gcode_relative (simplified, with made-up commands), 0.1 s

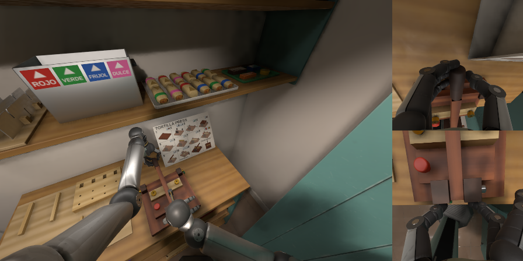R 338 90 115, 26 15 -95, 50 -86 0, 40, tips 0 -29 145, 23 102 129, 0 28 147, -23 102 129. L 651 271 104, -2 -21 -98, 49 -86 17, 28, tips 0 23 144, 23 -5 145, 0 -22 147, -23 -22 146. Base. Head 0 41. Camera 136 -1 811, 75 0 -66, 0 -100 0

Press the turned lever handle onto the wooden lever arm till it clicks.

T1 G91 G1 X1.6 Y1.2 Z0.0 A0.0 B0.0 C0.0 S40.6
T2 G91 G1 X-1.1 Y-1.0 Z0.3 A0.0 B0.0 C0.0 S13.2
